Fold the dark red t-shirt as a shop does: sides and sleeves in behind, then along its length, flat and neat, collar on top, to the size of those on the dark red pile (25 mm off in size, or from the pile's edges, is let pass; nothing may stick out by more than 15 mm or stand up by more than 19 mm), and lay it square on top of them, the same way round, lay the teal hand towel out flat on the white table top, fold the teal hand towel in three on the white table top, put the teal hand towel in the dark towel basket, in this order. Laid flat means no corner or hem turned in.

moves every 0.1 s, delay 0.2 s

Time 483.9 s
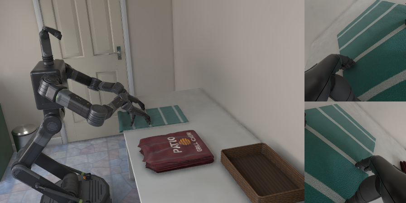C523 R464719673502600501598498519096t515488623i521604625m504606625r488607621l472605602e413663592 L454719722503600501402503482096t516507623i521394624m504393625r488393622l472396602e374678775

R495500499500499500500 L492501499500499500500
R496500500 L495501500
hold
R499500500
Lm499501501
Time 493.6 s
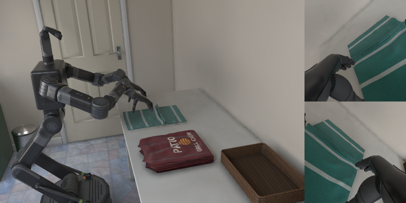C523 R466694674501600500598499520096t515488623i521604625m504607625r488607621l472605602e417653593 L456694722501600500402501479096t515512623i521394624m504393625r488393622l472396602e382670775

R472494495499500501500 L473493495
R479496497 L479496496500500501500
R485497498 L485498498
L492498499
R497499499
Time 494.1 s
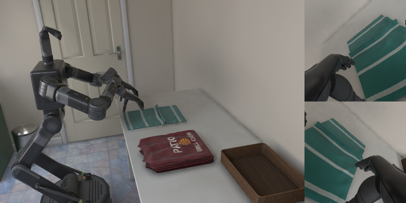C523 R454691671501600500598499520096t515488623i521604625m504607625r488607621l472605602e416652588 L443692720500600500402500479096t515512623i521394624m504393625r488393622l472396602e379671777

hold
R499499500
hold
hold
R500498501
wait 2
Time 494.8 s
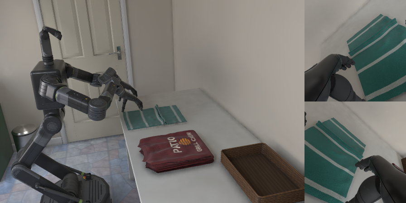C523 R453691671500600500598500520096t515488623i521604625m504607625r488607621l472605602e416652588 L443691720500600500402500479096t515512623i521394624m504393625r488393622l472396602e379671777

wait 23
B506500500
B516499501
B528498501
R504502501 B539498501
B548497501
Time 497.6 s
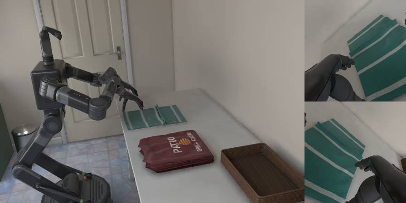C523 R455691672501600500598499520096t515488623i521604625m504607625r488607621l472605602e419652589 L445691720501600500402501479096t515512623i521394624m504393625r488393622l472396602e381671778

B554497502
B557497503
B559497502
B556497502
B552497502
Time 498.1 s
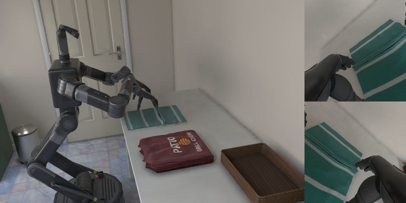C523 R485691676500600500598500521096t515488623i521604625m504607625r488607621l472605602e451652594 L474691725500600500402500478096t515512623i521394624m504393625r488393622l472396602e412671782

B546497502
B538498501
B527499501
B516499501
hold
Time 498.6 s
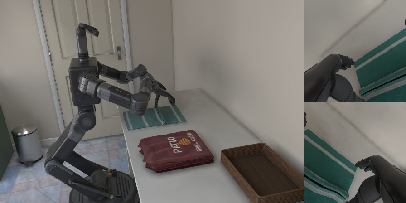C523 R510692680500600500598500521096t515488623i521604625m504607625r488607621l472605602e474652597 L499692729500600500402500478096t515512623i521394624m504393625r488393622l472396602e434671785

hold
hold
hold
hold
hold
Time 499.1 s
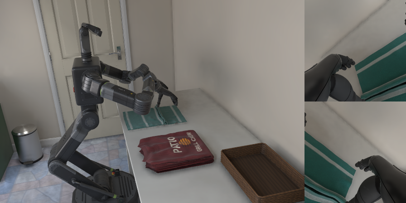C523 R511691680501600500598499522096t515488623i521604625m504607625r488607621l472605602e475652597 L500691729500600500403500478096t515512623i521394624m504393625r488393622l472396602e435671786

hold
hold
L498499500
hold
L499499500
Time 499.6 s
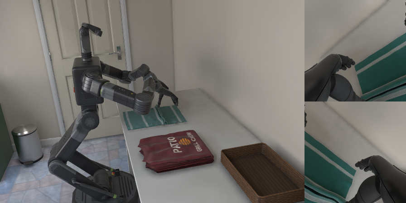C523 R512691681500600500598500522096t515488623i521604625m504607625r488607621l472605602e475652597 L501691729500600500403500478096t515512623i521394624m504393625r488393622l472396602e435671785

hold
hold
R501500500t500507502i500498501m500496501r500497500l500498501 L502500501t500497501i500506501m500503500r500502500l500502501
R504501499t500512502i500492501m500491501r500492500l500494503 L504501503t500491501i500513501m500509500r500508500l500506503
R507503498t499516501i500489500m500487500r500488500l500492504 L508502505500501499500t500487501i500516501m500513500r500512500l500508504
R509504497500501499500i500489500m500489500r500488500 L510504506t500488500i500514500m500513500r500511500
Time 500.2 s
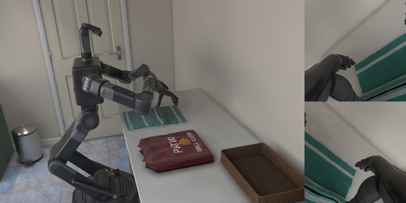C523 R512692681500600500598500522096t516491624i521603625m504605625r488605622l472603603e475652597 L501692729500600500403500478096t515511623i521398625m504395625r488394622l472397603e435671786

R511505497t500509500i500490500m500489500r500488500l500496502 L512506507t499489500i500513500m500513500r500511500l500505502
R512507498t500510500i500488500m500488500r500488500l500493503 L513507507500501500500t499487500i500512500m500512500r500512500l501507503
R512508498500501500500t500512500i500489500m500488500r500488500l500489503 L513508507500501499500t500486500i500506500m500512500r500511500l501512502
R512509498t500504500i500495500m500493500r500494500l500490502 L513509507500501499500t500495500i500501500m500502500r500510500l500511502
R512509498500501499500t500507500i500498500m500498500r500495500l500490501 L512509507500501499500t501494500i500505500m500501500r500507500l500510500
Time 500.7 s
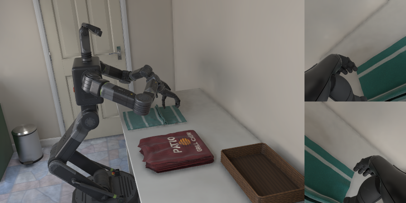C523 R518695680501600500598499521060t515510625i521584626m504585625r488586621l472593608e475654597 L507695733500600500402501479058t515491624i521421625m504416625r488414622l472408608e435671786

R511509498501501499500t500499500i500498500m500498500r500498500l500499500 L512509506500501499500t500501500i500502500m500502500r500501500l500501500
R511510498501501499500t500503500i500496500m500496500r500497500l500496500 L512510505500501499500t500497500m500505500r500502500l500503500
R511510499500501499500t501507498i500494499m500496499r500498500l500497500 L511510504500502499500
R509511500500501499500t501519496i500489498m500494498 L510510503t500489499i500505500m500501500
R509511501500501499500t500502500i500499500m500499500 L509511503500501499500t500499500i500500501m500501500
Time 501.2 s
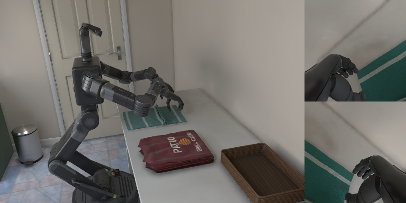C523 R524700679501600501598498519049t515515625i521578626m504579625r488579622l472583609e475656598 L514700736502600500402502481049t515485624i521424625m504420625r488421622l473418609e434672786

R508512502t499494501i500504501 L509512502i500499500
R508512502i500506501 L509513502
R508513501 L508513501
R508514501e501503505 L507514501
R507515502 L507514501
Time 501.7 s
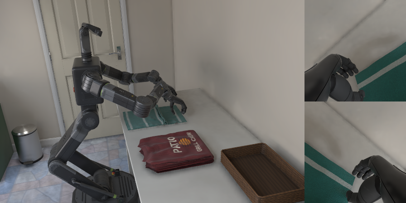C523 R530707680502600500598498518043t515518624i521577626m504576625r488578622l472580609e475659601 L520707738502600500402502483045t515483624i521423625m504423625r488422622l472421609e435674784

R507514502 L507515502
R505514501 L506514501
R505512500 L504513501
R503510500 L503510501e501500499
R502507500 L502506500
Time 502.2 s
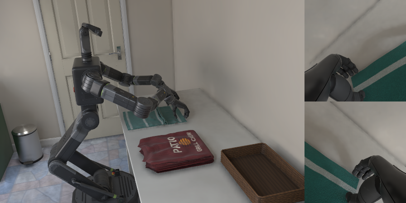C523 R534715680502600500598498518045t515517624i521577625m504576625r488578622l472580609e475661604 L523715738502600500402502483045t515483624i521423625m504423625r488422622l472421609e435676782

L500502500
hold
L499499500
hold
R499499500
